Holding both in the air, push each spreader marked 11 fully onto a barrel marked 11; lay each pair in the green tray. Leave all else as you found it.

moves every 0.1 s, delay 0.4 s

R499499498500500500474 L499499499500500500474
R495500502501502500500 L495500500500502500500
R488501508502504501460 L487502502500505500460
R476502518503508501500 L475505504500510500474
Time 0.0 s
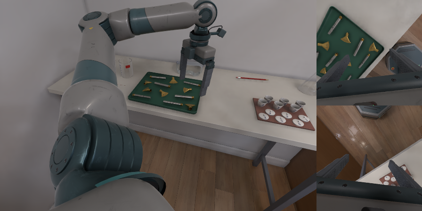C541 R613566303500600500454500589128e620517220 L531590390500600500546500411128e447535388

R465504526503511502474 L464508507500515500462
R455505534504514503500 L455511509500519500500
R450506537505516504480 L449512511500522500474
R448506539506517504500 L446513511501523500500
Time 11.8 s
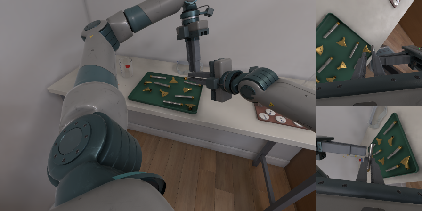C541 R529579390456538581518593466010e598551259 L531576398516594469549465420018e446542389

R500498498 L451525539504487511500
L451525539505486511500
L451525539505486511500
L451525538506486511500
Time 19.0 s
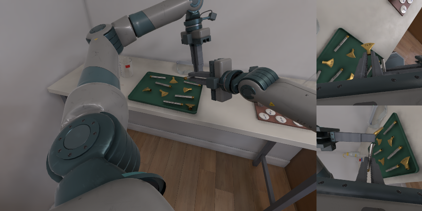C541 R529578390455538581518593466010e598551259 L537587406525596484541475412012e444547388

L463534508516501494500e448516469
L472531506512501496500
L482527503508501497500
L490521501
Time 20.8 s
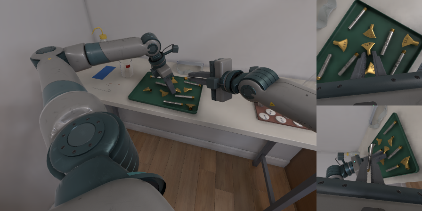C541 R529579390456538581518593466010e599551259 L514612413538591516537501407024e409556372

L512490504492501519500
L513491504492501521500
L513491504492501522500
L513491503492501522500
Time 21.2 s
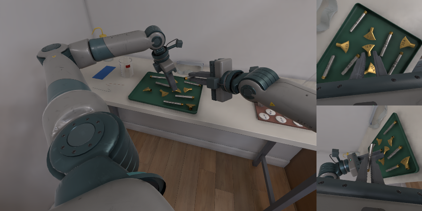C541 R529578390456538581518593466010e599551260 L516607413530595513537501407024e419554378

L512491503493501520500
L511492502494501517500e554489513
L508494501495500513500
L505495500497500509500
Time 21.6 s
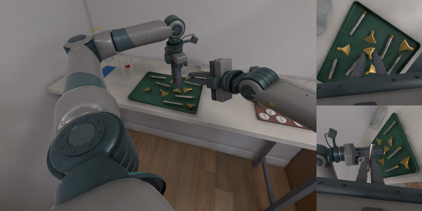C541 R529579390456538581518592466010e599551259 L520604415506600503536501407024e440550387

hold
hold
L500498499
hold
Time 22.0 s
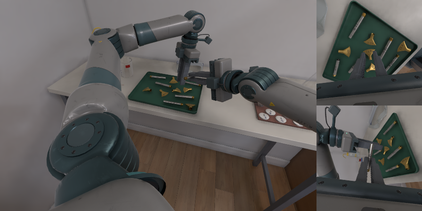C541 R529579390456538581518593466010e598550259 L524602416487599495535500406024e454547391

hold
L495502497500500501500
L489506495500499501500
L481512492
L477516491500498500500
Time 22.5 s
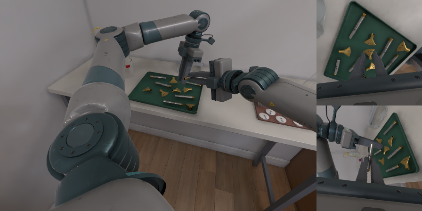C541 R529578390456538581518593466010e598550259 L525602416484599494535500406024e456547391

L477517491500498500500
L481517492
L487515494
L493512496
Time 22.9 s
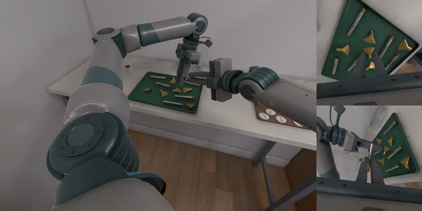C541 R529578390455538581518593466010e598551259 L519606414483598494536501407024e451548390

L497508497
L499505498
hold
hold
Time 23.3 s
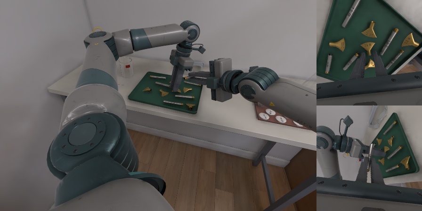C541 R529578390456538581518593466010e599551259 L515611413483598494537501407024e445550389

hold
L500499499500499500476
hold
hold
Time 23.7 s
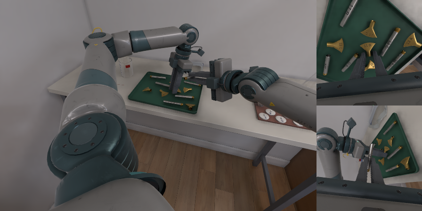C541 R529578390456538581518593466010e598551259 L514613413483598494537501407024e445550389

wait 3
L500493498
L501487499499500499500
L506477499498500498500
L513469500497499495500
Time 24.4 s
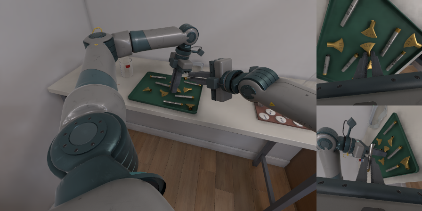C541 R529578390456538581518593466010e598551259 L514613413483598494538500408012e445551389

L524462500494497492500
L533458499492495490500
L542456495490495488500e525486504
L547457489490495488500
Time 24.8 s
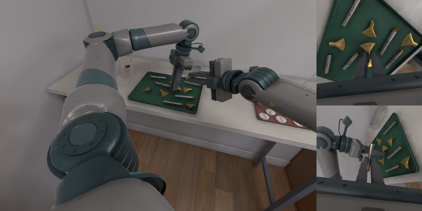C541 R529578390456538581518593466010e598551259 L516607413486599492538498408012e446549389

L549458482490495488500
L549460476490495488500
L545464474491495489500
L538469474492496490500
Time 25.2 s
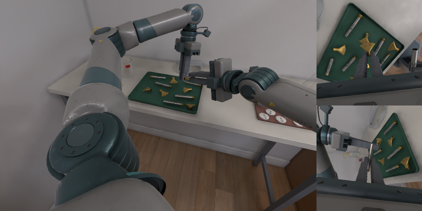C541 R529579390456538581518593466010e598550259 L529593412499598481542483411012e454545390

L525476478494497493500
L512483481496498495500
L500490485497499497500
L492495489
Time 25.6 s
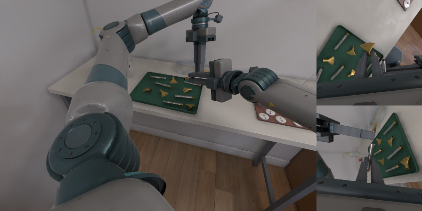C541 R529579390456538581518593466010e598551259 L545581404512595470544468416012e462542391

L490498492
L492499495
hold
hold
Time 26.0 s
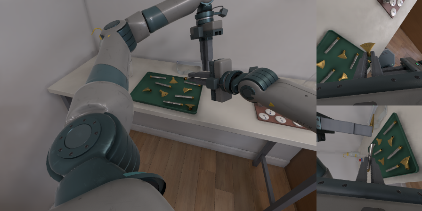C541 R529579390456538581518593466010e598551259 L547577399517593467544463418012e461542391

L499498498
hold
hold
hold
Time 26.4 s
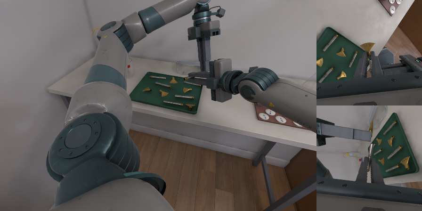C541 R529579390456538581518593466010e598551259 L545577398517593466544462418012e459543391

R502498500500501500500
R504497502
R505496503
R505495503
R505495503
R504495502
R503495502
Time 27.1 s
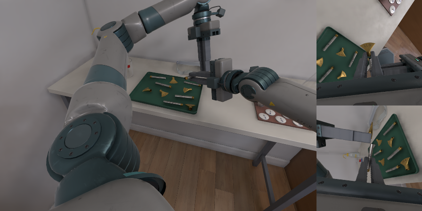C541 R530578391456538581517592466010e598551260 L545577398517593467544462418012e459543391

R502495501501501500500
R501495501
R500495500
R500496500500500500500
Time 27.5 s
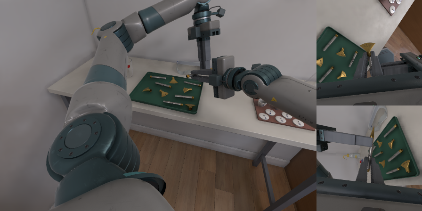C541 R532577392456538581517592466010e598550260 L545577398517593467544462418012e459543391

R501497500
R502498500
R503499500
R503499499
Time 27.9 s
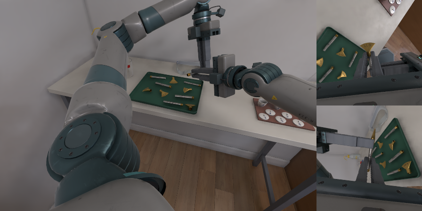C541 R532576393457538582517593466010e597550260 L545577398518593467544462418012e459543391

hold
hold
hold
R502499500
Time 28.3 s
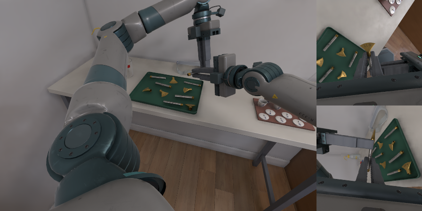C541 R533576393456538582517593466010e597550260 L545577398518593467544462418012e459543391

R503499500
R505499501
R506499501
R506499502
R507499502
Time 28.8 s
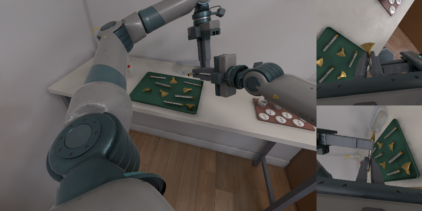C541 R533576394456538582517593466010e597551260 L545577398518593467544462418012e459543391

R507499502
R507499502
hold
L498499497
